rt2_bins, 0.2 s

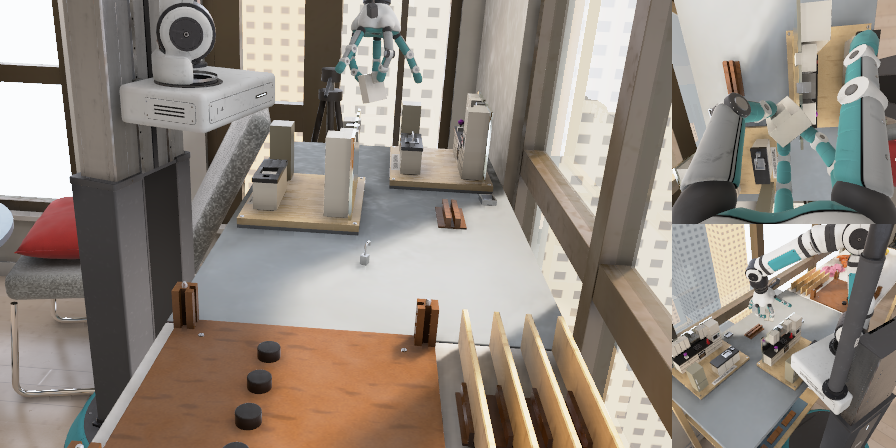R 426 155 276, 10 -26 -96, -74 62 -25, 39, tips 0 -28 146, 101 -33 139, 16 22 147, -17 22 146, -94 -31 143. Base. Camera 880 -1241 518, -33 87 -37, 93 37 4

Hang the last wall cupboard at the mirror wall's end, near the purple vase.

0 115 138 130 124 140 170 215 128 128 128 128 128 128 128 128 128 128 128 128 128 128 128 128 128 128
